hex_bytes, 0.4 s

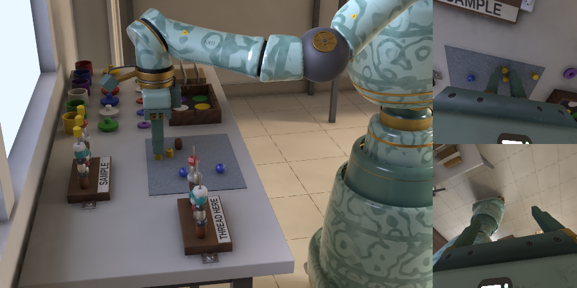R 128 243 1639, 0 100 0, -2 0 100, 110. L -113 486 988, -1 100 0, -14 0 99, 22. Camera 520, 0 44 90, 100 1 0

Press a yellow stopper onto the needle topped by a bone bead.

8008008008008008000008058028B1800800800CD7
